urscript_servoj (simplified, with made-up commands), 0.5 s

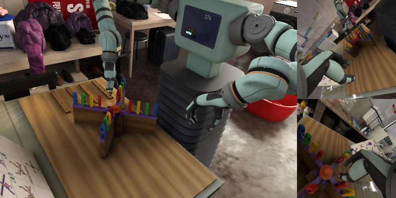R joints 89 57 -107 114 64 -28 50, 432 -97 214, 0 0 -100, 59 81 0, 14, tips 12 21 104, 13 58 105, 5 37 62. L joints 38 87 -32 103 142 -79 -28, 417 337 341, 0 -1 -100, -34 94 -1, 31, tips 12 -18 104, 18 -61 105, 4 -62 105. Torso joints 358. Base. Camera 831 577 703, -56 -62 -55, -78 62 9
right: servoj([1.5576, 1.0025, -1.8746, 1.9832, 1.1119, -0.4900, 0.8679])
right: rq_move(211)
right: set_thumb([0.012, 0.021, 0.104])
right: set_index([0.013, 0.058, 0.105])
right: set_middle([0.005, 0.037, 0.062])
left: servoj([0.6646, 1.5229, -0.5643, 1.7950, 2.4732, -1.3709, -0.4943])
left: rq_move(157)
left: set_thumb([0.012, -0.018, 0.104])
left: set_index([0.018, -0.061, 0.105])
left: set_middle([0.004, -0.062, 0.105])
set_torso([0.358])
set_base([0.000, 0.000, 0.0000])

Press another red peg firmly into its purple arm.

right: servoj([1.6327, 0.9627, -2.0715, 1.7983, 1.4095, -0.2248, 0.4230])
right: rq_move(212)
right: set_thumb([0.012, 0.022, 0.104])
left: servoj([0.6598, 1.5197, -0.5662, 1.7958, 2.4671, -1.3661, -0.4972])
left: set_index([0.018, -0.060, 0.105])
set_torso([0.361])
set_base([0.000, 0.000, -0.0004])
